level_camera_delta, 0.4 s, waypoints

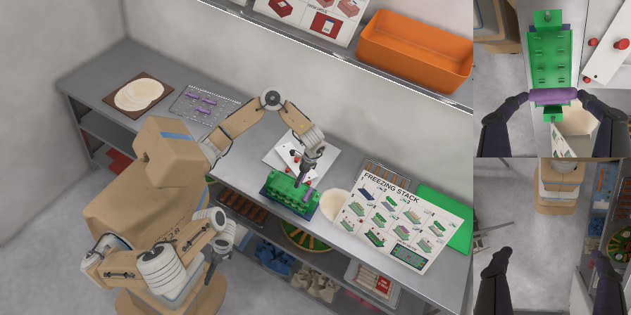R 48 1172 467, 0 100 0, 52 0 85, 126, tips 0 -74 146, 0 74 147. L 397 1238 892, 0 100 0, 53 0 85, 78, tips 0 48 146, 0 -46 146. Base. Camera 1414, 7 78 62, 100 -9 0

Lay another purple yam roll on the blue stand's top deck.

R499500500 L500500500500500500485t500498500i500503500 B506500501
